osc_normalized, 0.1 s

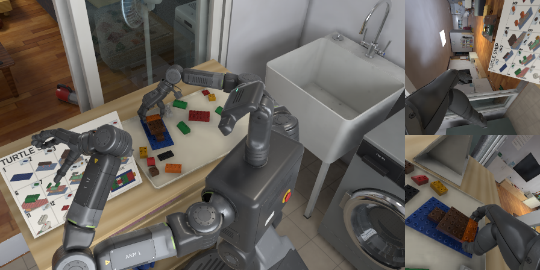R 601 -199 55, 0 1 -100, 52 85 1, 57, tips 15 12 124, 24 84 125, 6 84 125, -10 43 56, -22 42 51. L 424 371 412, 37 69 -63, -92 36 -15, 96, tips 15 12 123, 21 -106 124, 4 -106 125, -13 -107 122, -28 -104 102. Base. Camera -268 670 1201, 40 -57 -72, -80 -60 4

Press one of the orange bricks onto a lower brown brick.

[-0.002, 0.000, -0.016, 0.000, 0.000, 0.000, 0.11, 0.000, 0.000, 0.000, 0.000, 0.000, 0.000, 0.000, 0.000, 0.000, 0.000, 0.000, 0.000, 0.000, 0.000, 0.000, 0.000, 0.000, 0.000, 0.000, 0.000, 0.000, -1.00, 0.000, 0.000, 0.000, 0.000, 0.000, 0.000, 0.000, 0.000, 0.000, 0.000, 0.000, 0.000, 0.000, 0.000, 0.000, 0.000, 0.000, 0.000]
